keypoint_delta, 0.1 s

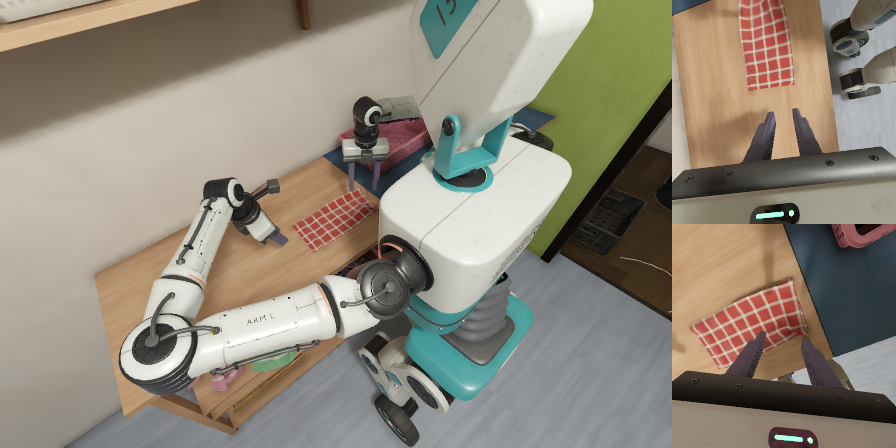R 28 658 735, -7 100 1, 100 7 6, 62. L -213 625 519, 17 93 33, 60 17 -78, 30. Base. Camera 773, -7 75 66, 100 9 0

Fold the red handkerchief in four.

R475514495501502486511498506 L489497496506499497506501497 B500500500
